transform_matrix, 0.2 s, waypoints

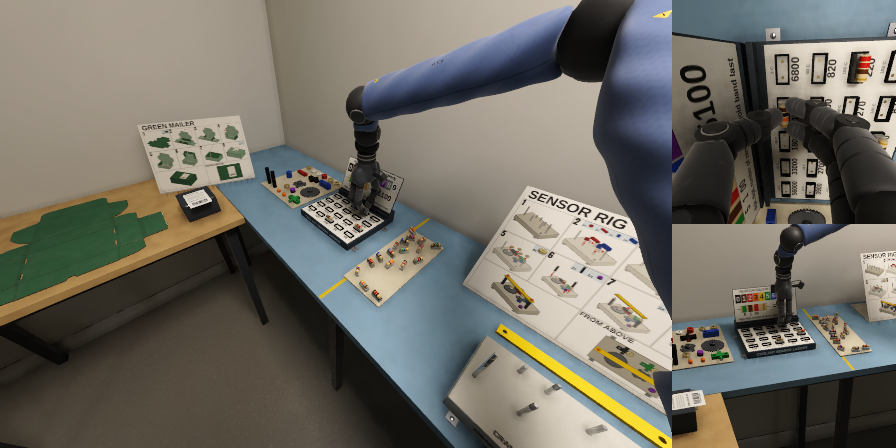R 853 18 67, 3 -5 -100, -70 71 -5, 2, tips 0 -13 176, 15 10 178, -15 14 178. Camera 142 11 540, 77 13 -62, 16 -99 0
matrix: -0.711 -0.703 0.028 0.853 -0.703 0.709 -0.049 0.018 0.015 -0.055 -0.998 0.067; gripper: 0.002; thumb: 0.000 -0.013 0.176; index: 0.015 0.010 0.178; middle: -0.015 0.014 0.178

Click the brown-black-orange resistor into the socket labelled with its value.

matrix: -0.718 -0.696 0.022 0.854 -0.696 0.716 -0.052 0.019 0.021 -0.052 -0.998 0.061; gripper: 0.000; thumb: 0.000 0.010 0.164; index: 0.015 -0.009 0.169; middle: -0.015 -0.003 0.170
